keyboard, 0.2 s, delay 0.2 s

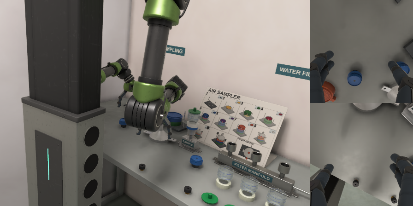R 42 477 1064, 0 100 0, 100 0 -2, 122, tips 0 -70 145, 12 69 147, -12 69 147. L -99 485 1453, 2 100 -1, 100 -2 -10, 116, tips 0 67 146, 12 -66 147, -12 -66 147. Base. Camera 582, 3 30 95, 100 -9 0

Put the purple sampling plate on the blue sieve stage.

R> x1 L> a47 f6 w3 x1
